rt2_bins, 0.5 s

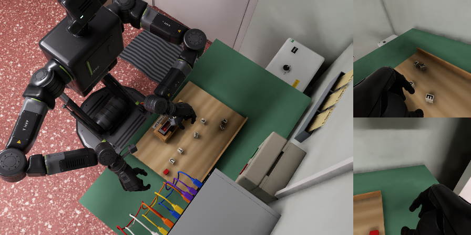R 517 -263 940, 31 43 -85, 81 -59 0, 19, tips 15 23 124, 15 71 126, 6 43 74, -10 40 66, -22 39 60. L 507 36 922, 34 -13 -93, -37 -93 0, 19, tips 15 -23 125, 15 -71 126, 6 -43 74, -10 -40 66, -22 -39 60. Base. Camera 724 -405 2246, -19 31 -93, 80 60 3

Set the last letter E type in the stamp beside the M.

0 128 128 128 128 128 128 204 128 128 128 128 128 128 128 128 128 128 128 128 128 128 128 146 130 115 131 137 199 204 128 128 128 128 128 128 128 128 128 128 128 128 128 128 128 128 128 128
